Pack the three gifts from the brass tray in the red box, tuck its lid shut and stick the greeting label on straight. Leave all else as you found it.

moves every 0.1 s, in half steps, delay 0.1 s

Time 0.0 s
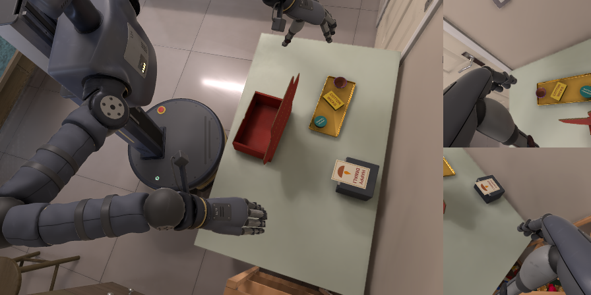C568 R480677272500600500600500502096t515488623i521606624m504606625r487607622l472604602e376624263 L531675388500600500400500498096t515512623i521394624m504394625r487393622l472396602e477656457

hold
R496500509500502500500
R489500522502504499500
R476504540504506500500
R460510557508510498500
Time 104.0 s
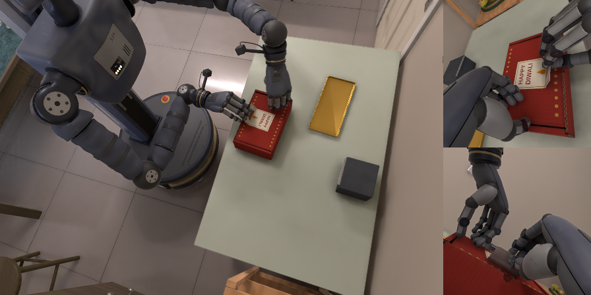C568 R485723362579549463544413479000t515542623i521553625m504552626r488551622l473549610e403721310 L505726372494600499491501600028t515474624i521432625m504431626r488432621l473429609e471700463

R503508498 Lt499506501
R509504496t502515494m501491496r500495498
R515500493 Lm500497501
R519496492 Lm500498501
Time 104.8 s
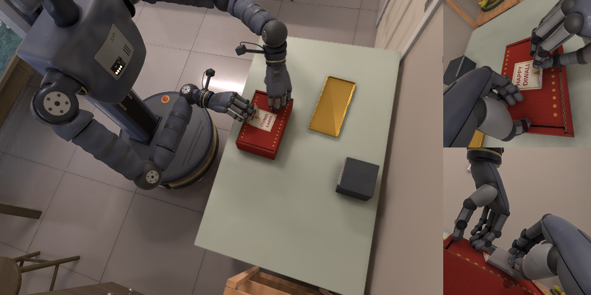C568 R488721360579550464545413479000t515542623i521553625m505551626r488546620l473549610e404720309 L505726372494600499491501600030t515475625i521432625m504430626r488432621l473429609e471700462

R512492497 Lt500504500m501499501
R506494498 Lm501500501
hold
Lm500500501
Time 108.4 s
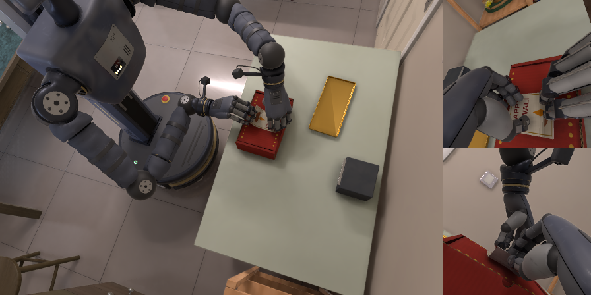C568 R489722359584550477548413487000t515541624i521552625m504551625r488546620l473549610e401717301 L503726353494600499485500599021t515469623i521434624m504433624r488432621l473429609e473698447

Rt500498500i500502500m500502500r500503500l500503500 Lt500495499i500502500m500501501
Rt500496500i500503500m500503500r500504500l500504500 Lt499512503i500494501m500497502
Rt500495500i500504500m500504500r500505500l500505500 Lm500496502
Rt499493500i500505500m500508500r500509500l500508500 Lt499512502m500495503
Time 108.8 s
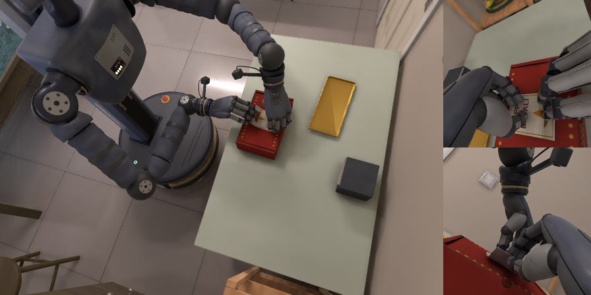C568 R489722359584549476548413486002t516537624i521555625m504554626r488549620l473552609e401717301 L503726353494600498485501599016t516465622i521434625m504435624r488432621l473429609e473699447

Rt499494500r500510501l500508500 Lt499511502
Ri500503501r500509501 Lt499510502m500495503
Rt499497501r500505501l500505500 L502500499500500500500t499508502m500494503
Lt499508501
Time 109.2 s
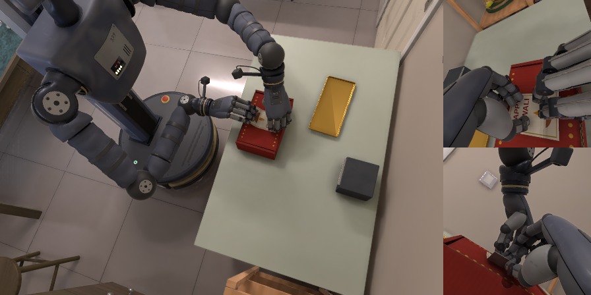C568 R489722359584549476548413486015t516530624i521560625m504561626r488560621l473561609e401717301 L503726353494600498484501599026t515473624i521432625m504434624r488432621l473429609e473699447

Lt500503500m499494502
Rt499500500 L498504501t500497500m499495502
Rt499501500 Lt501496500
hold
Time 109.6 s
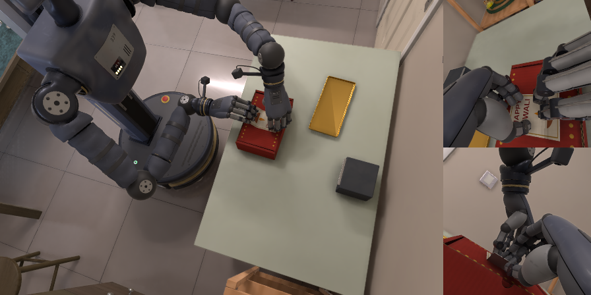C568 R489722359584550477548413486017t515529625i521560626m504561626r488561621l473563609e401717301 L503726353494600498484501599031t515477625i521432625m504432626r488432621l473429609e473699447

Rt499502500 L501510502501500502500
L499516503504500502500
Rt499502499 L499520503
hold
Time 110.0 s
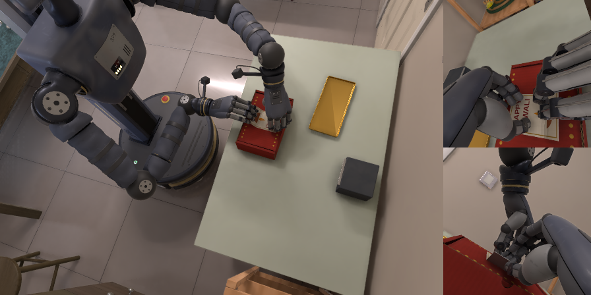C568 R489722359584549476548413486015t515530625i521560626m504561626r488561621l473564609e401717301 L503726353494600498484501599029t515475625i521432625m504432625r488432621l473429609e473699447

Lt500499499m500495502
hold
hold
R498500501
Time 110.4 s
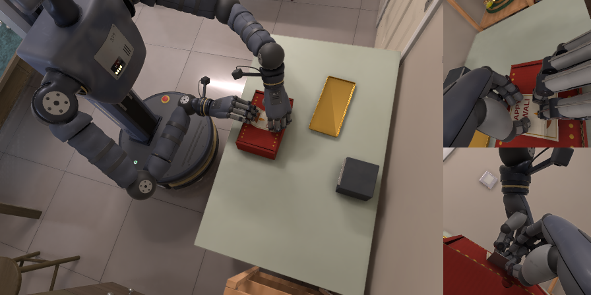C568 R489722359584549476548413486015t515531624i521560626m504561626r488561621l473564609e401717301 L504726353494600498484501599029t515475624i521432625m504432624r488432621l473429609e473699447

R496500500t499502500 Lm500495503
R492500503
R489500505t499503499
R489500505 Lm500495504
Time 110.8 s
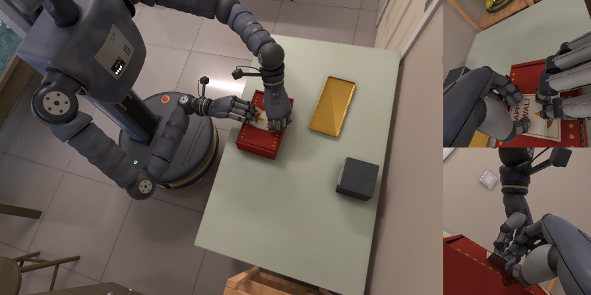C568 R488722359584549476548413486016t515530625i521560626m504561626r488561621l473564609e401717301 L504726353494600498484501599028t515475624i521432625m504432624r488432621l473429609e473699447

Lt499499500
Rt501500501
Rt501500501 Lm500494504
hold
hold
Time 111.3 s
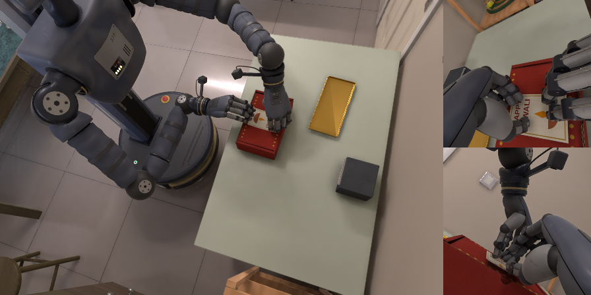C568 R487722360584549476548413486013t515533625i521560626m504561626r488561621l473564609e400718301 L504726353495600497484502599027t514474624i521432625m504433625r488432621l473429609e473699447

Lt501501500
R503502498
Lm500493503
hold
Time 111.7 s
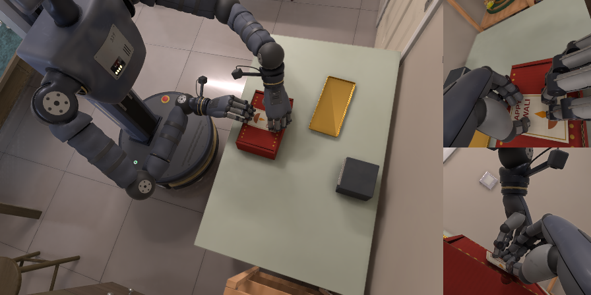C568 R487722360584549476548413486013t515533625i521560626m504561626r488561621l473564609e400718301 L504726353495600497484502599028t515475624i521432625m504433625r488432621l473429609e473699447

R503502501
hold
R500500500 L500516504m500493503
R491490501 L502506503
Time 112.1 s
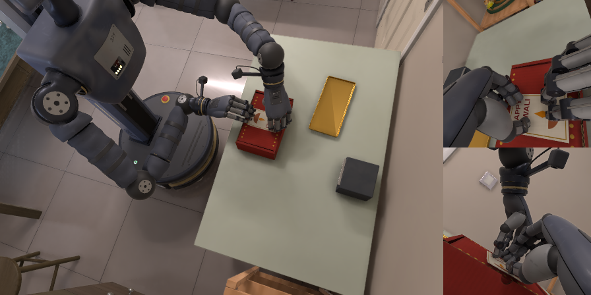C568 R487722360584549476548413486013t515533625i521560626m504561626r488561621l473564609e400718301 L504726353495600497484502599028t515475624i521432625m504432625r488432621l473429609e473699447

R485478495t500496500i500505500m500504500r500504500l500504500 L499496503m500493503
R480464473t500487500i500513500m500513500r500511500l500512500 L489490505
R478452448t500480500i500520500m500516500r500514501l499516500e481470448 L473486510
R479444430t500475500i500524500m500520500r500520501l500524499e472458435 L454490518m500503498
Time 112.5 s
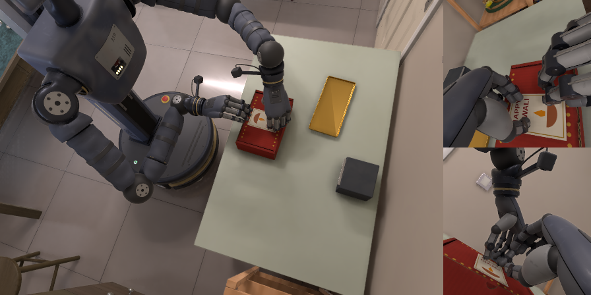C568 R483715354584550477548413486036t515521625i521573626m504572626r488571622l472575610e397715295 L501724354493600499484500599032t515475624i521432625m504425628r488432621l473429609e473698448

R479444423t500475500i500524500m500524500r500523501l500523496e464452433 L446498520m500506497
R480444425m500519500r500520499e459450433 L460510516
R481448431t500492499r500512499 L479518509m500503499
R487462447 L492522503
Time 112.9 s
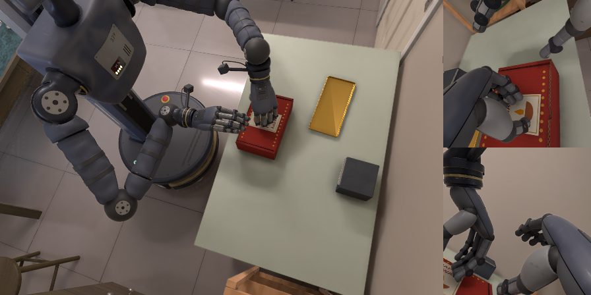C568 R478703339584550477548413486084t515497625i521596626m504596626r488596622l473596606e389704281 L493725357493600499484500599029t515475624i521432625m504431625r488432621l473429609e471701454

R493478467 L498520501
R497490485 L499516503
hold
hold
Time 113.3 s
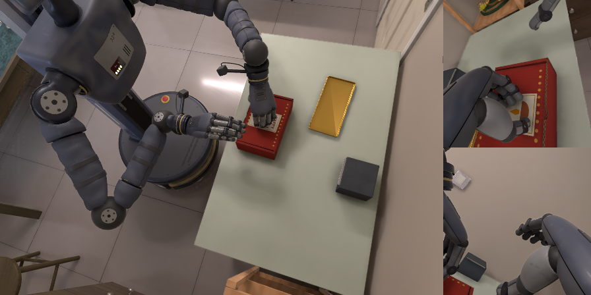C568 R477700334584550477548413486085t515497624i521597626m504597626r488597622l473597606e386701277 L492726357494600498484501599028t515475624i521432625m504432624r488432621l473429609e471702454

L499512503
L499498503t499499501m500499502
L500478507t499506501i500494501m500492502r500494500l500494500
L502450525t500514500i500486500m500484501r500487500l500487500
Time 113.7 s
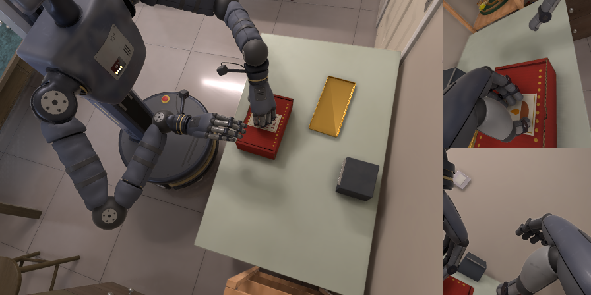C568 R477700334584550476548413486085t515497624i521597626m504597626r488597622l473597606e386702278 L492725358493600499484500599031t515476625i521430625m504430626r488430621l473428610e471701454

L502428547t500522499i500479500m500478499r500482501l500482499
L501430571t500523500i500478500m500479499r500479500l500482497
L501438585r500484500
L501442590
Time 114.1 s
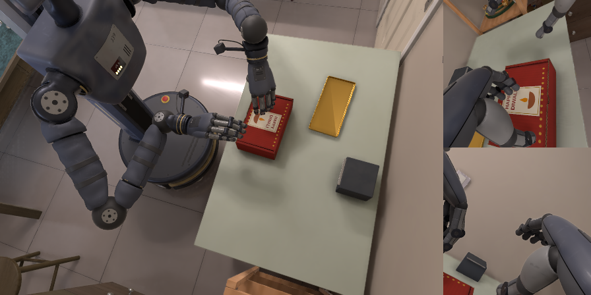C568 R477700334584550477548413486085t515497624i521597626m504597626r488597622l473597606e386702278 L493712369494600499484500599078t515499625i521406626m504406625r488409622l472408608e473697461

L501446585l500497499
L502458565501500502500
L501472542l500498499
L500488519
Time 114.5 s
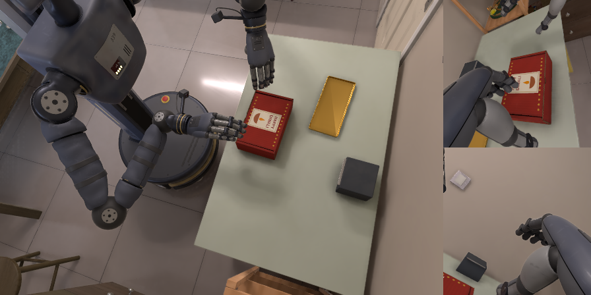C568 R477700334584550476548413486085t515497624i521597626m504597626r488597622l473597606e386702278 L493701386493600499484500599086t515504625i521403626m504403625r488403622l472403606e471691476

L500496504
L500500500
hold
Ll500501501
hold
Ll500499500
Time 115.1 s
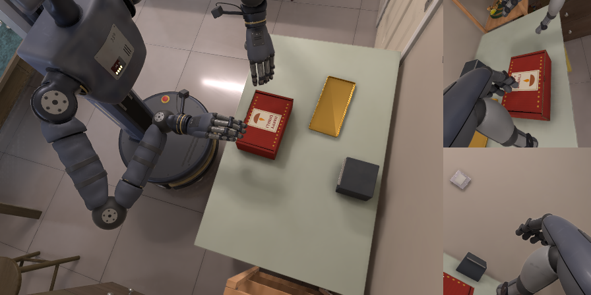C568 R477700334584550476548413486085t515497624i521597626m504597626r488597622l473597606e386702278 L493701387493600499484500599086t515504625i521403626m504403625r488403622l472403606e471691476

Ll500499500
hold
hold
hold
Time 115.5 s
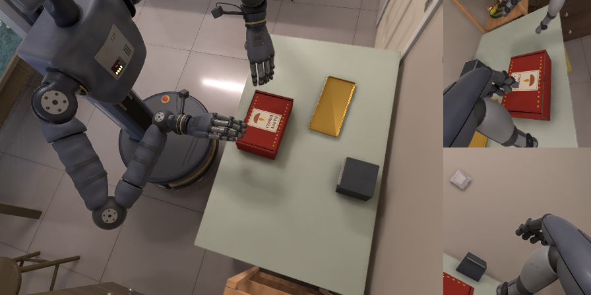C568 R477700334584550476548413486085t515497624i521597626m504597626r488597622l473597606e386702278 L493701387493600499484499599086t515504625i521403626m504403625r488403622l472402606e471691476

hold
hold
hold
hold
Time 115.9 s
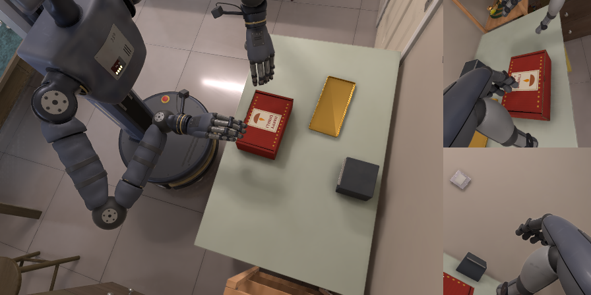C568 R477700334584550476548413486085t515497624i521597626m504597626r488597622l473597606e386702278 L493701387493600499484499599086t515504625i521403626m504403625r488403622l472402606e471691476

done
